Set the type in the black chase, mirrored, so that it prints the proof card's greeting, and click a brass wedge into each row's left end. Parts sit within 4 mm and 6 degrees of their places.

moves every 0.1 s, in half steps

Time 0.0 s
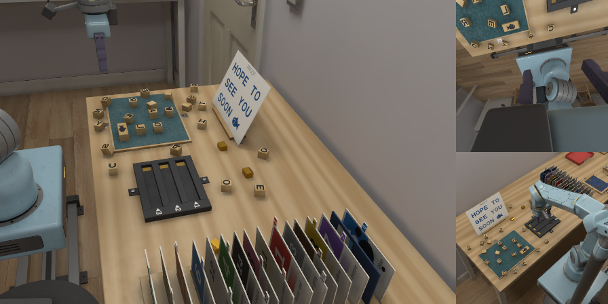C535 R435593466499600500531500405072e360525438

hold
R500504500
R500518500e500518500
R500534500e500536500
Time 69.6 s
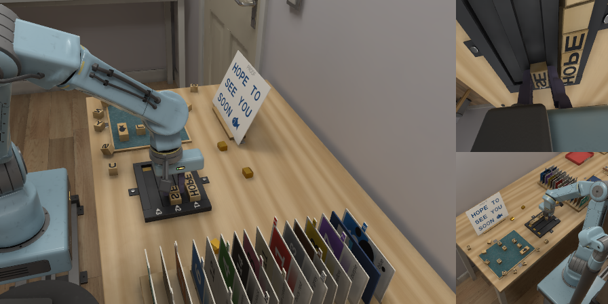C535 R474656425500600500595500532023e418557389

hold
R501500498
hold
hold
R501500498500500500510
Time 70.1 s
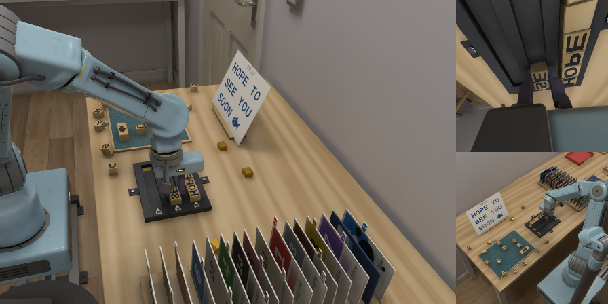C535 R474657425500600500595500532023e418558388

R501500498500500500507
hold
hold
R500494500
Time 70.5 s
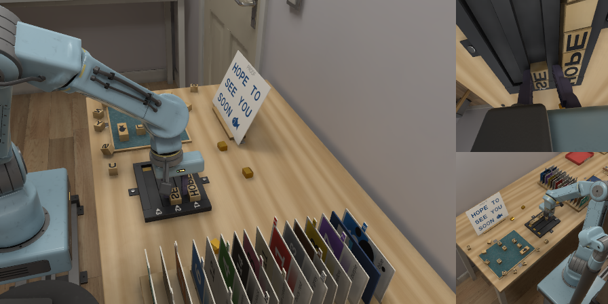C535 R474657424500600500595500532030e418558388

R497482501
R493470510
R488458527500498500500
R482462553500496500504
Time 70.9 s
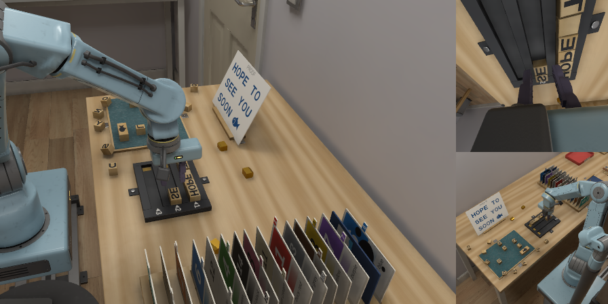C535 R473650427501600500595499532030e414555391

R475478579
R470492599499496502500e513492543
R465498610499494502500e523496546
R464500613500494500500e527496552
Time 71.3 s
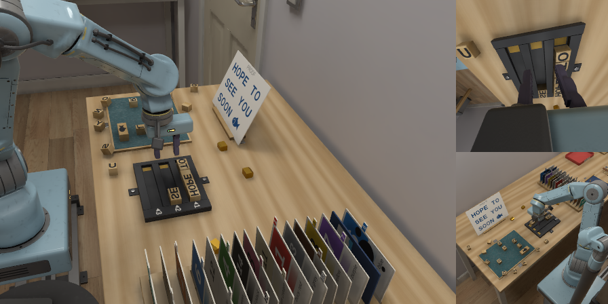C535 R466647451500600499593500536034e416552401

R465500616501496498500e530498555
R464500618502496501500
R464500618502494501500
R465500616
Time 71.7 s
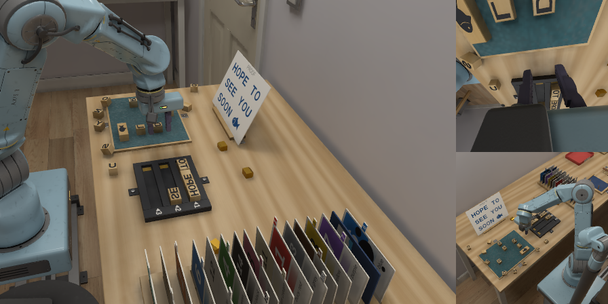C535 R458647477500600500592500539034e423553414

R464500618500494500500
R463500615500494500500
R463498615502496501500e539522573
R465498616503494499500e538528577
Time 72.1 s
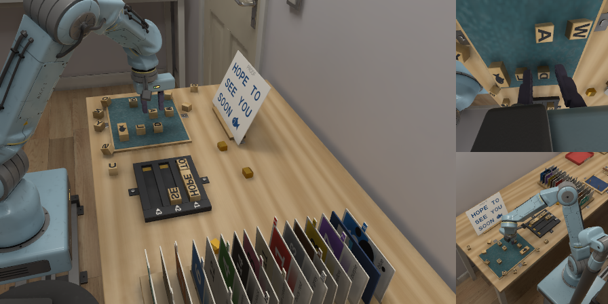C535 R450647503500600500590500543034e431556431

R465500616e530530584
R462498617502494501500e525532590
R465498616502494501500e519532592
R468502604500496500500e513534587
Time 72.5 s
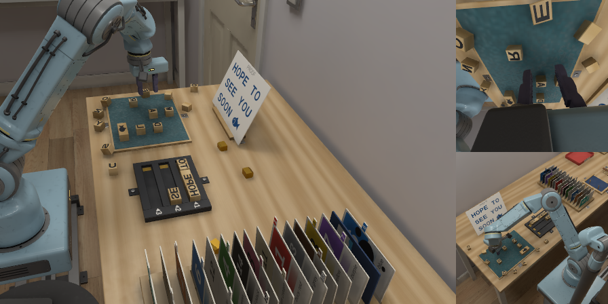C535 R443647528500600500589500546034e437563450

R472506586500496500500
R479510565
R488516541
R494514522
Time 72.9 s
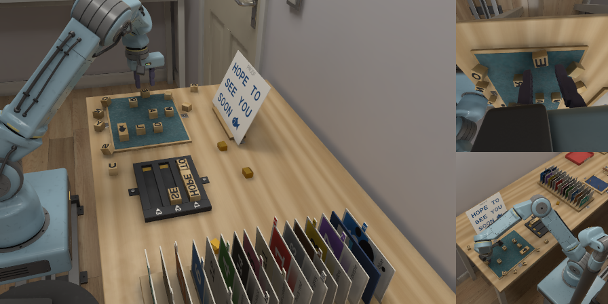C535 R439650540500600499588500548034e438569463

hold
hold
R501500498500498500500
hold
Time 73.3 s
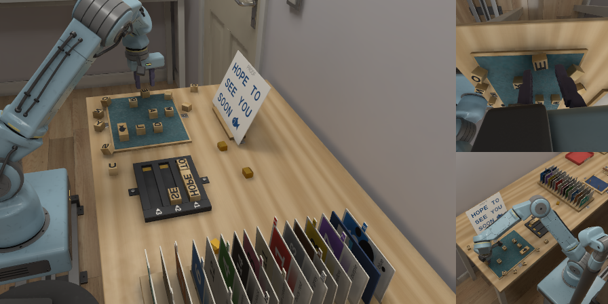C535 R439651541500600500587500548034e438570464

hold
R500512500502498501500
R500524500502496501500
R502526501
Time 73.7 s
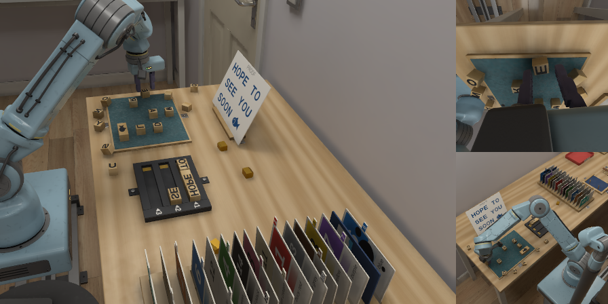C535 R439654541500600500587500550034e440571465

R500520500
R500514500
R500508500
hold
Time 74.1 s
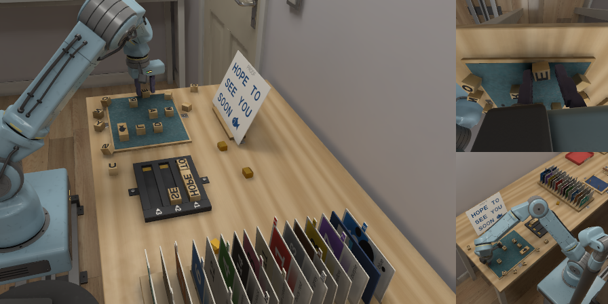C535 R439657541500600500587500550034e440572465

hold
R502500501500500500485
hold
hold
hold
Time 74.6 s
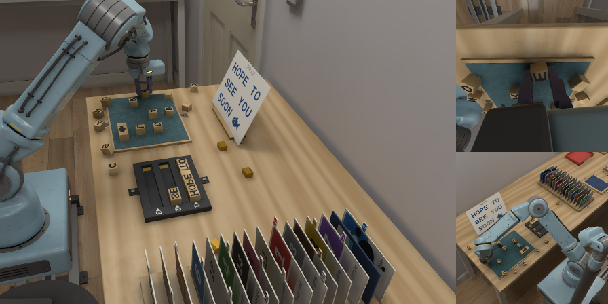C535 R439657541500600500587500550024e441572466

R500496500
R498480499500500500494
R501462494
R508452473
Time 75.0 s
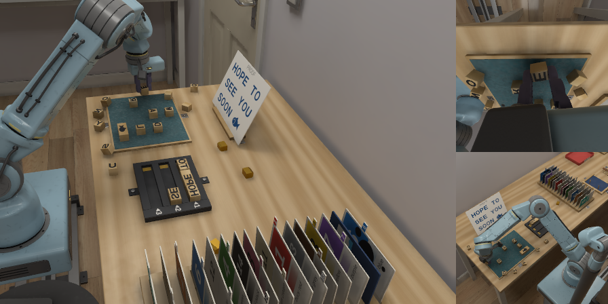C535 R439652541500600500587500550023e439570464

R515450448500502500500e489466442
R525464417500506500500e490462421
R531486398498506499500e487462413
R537498385498506499500
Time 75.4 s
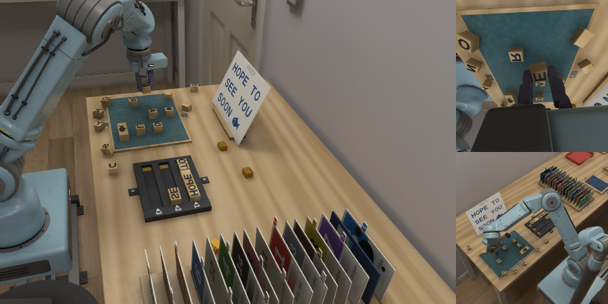C535 R444645524500600501588499547023e436562448

R539502377499506502500
R537502376499506502500
R539500377498506499500e464474411
R538500379498506499500
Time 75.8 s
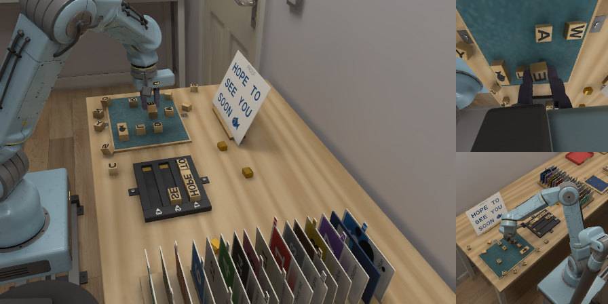C535 R452644497500600501590500543023e429555428

R539502375497506501500
R539502375499508502500
R540500380500508500500e461490432
R539500377498506499500
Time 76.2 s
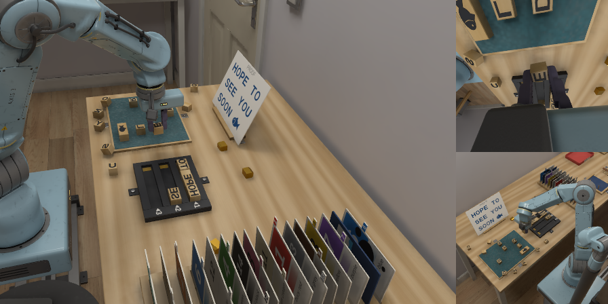C535 R460645470500600501592500538023e420552412

R540500373498506499500
R538500379500506500500
R535502384499506502500
R531508402497506501500e491510452
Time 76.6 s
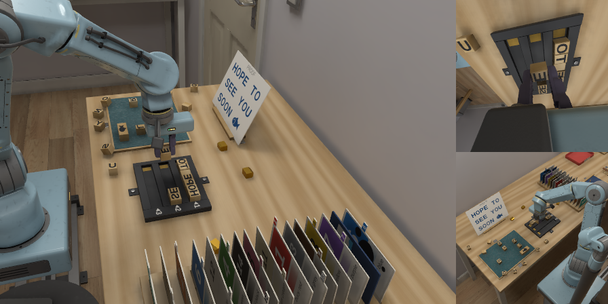C535 R468645443500600501594500534023e413552399

R526516419498504499500
R517524448
R510528474500502500500
R504520491
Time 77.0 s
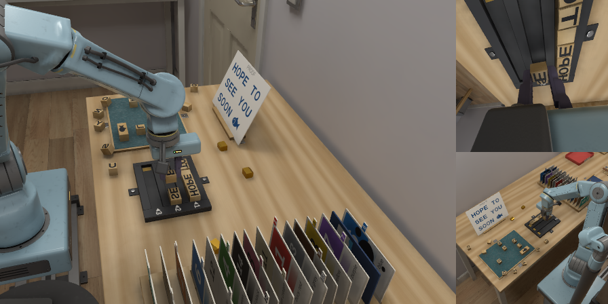C535 R472650430500600500595500532023e414555392

hold
hold
hold
hold
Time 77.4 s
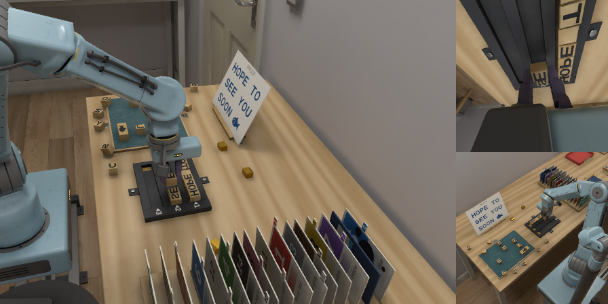C535 R472650430500600500595500532023e415555392

R502508501
R502518501
R502524501
R500524500
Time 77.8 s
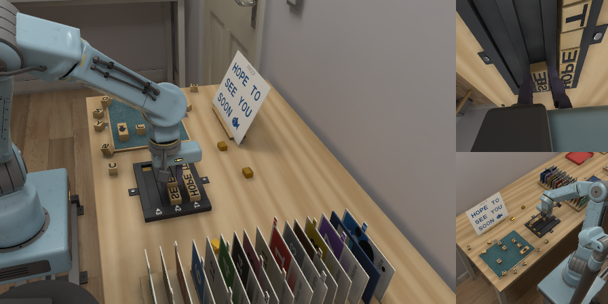C535 R473655430499600500595500532023e417556391

R501518498
R502510496
hold
R500502500
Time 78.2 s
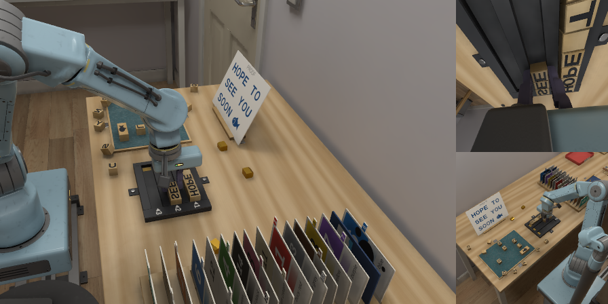C535 R473657429500600500595500532023e419557391

hold
hold
R500500500500500500510
R500500500500500500507
hold
